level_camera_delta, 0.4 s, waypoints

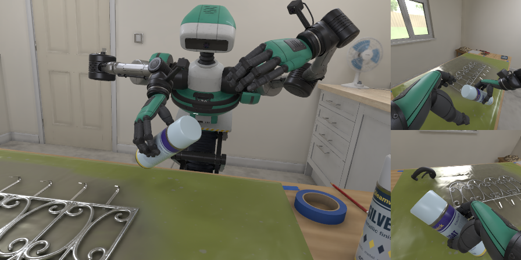R -58 221 607, 46 85 -25, -63 11 -77, 57, tips 10 10 124, 21 82 125, 4 83 125, -12 84 121, -28 82 109. L 111 48 569, -57 77 29, 63 18 75, 90, tips 15 6 124, 21 -99 126, 4 -100 125, -13 -99 122, -27 -97 106. Camera 341, 2 28 96, 100 -7 0

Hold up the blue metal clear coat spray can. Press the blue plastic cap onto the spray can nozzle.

R490520489523514521486t504552483i499471493m500483496r500493499l500497500 L529495503500500500501t500501500i500499500m500499500r500500500l500498498
